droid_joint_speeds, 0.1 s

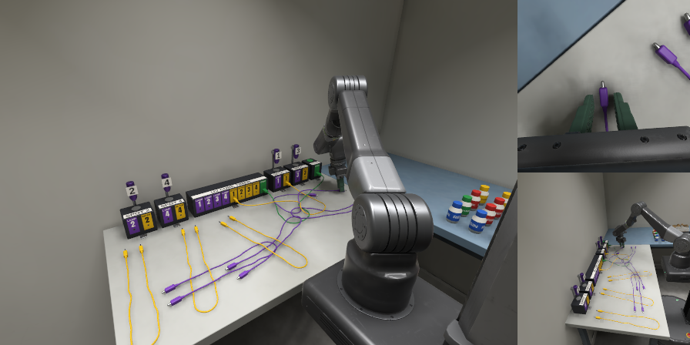R joints 33 67 59 -14 54 98, 545 -444 24, -11 -16 -98, -84 55 0, 27. Torso joints 495. Base. Camera -173 452 585, 78 -48 -40, -53 -85 -2

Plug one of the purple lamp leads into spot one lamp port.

[0.00, 0.04, 0.00, -0.01, -0.04, 0.02, 0.76, 0.000, 0.000, 0.000, 0.00]
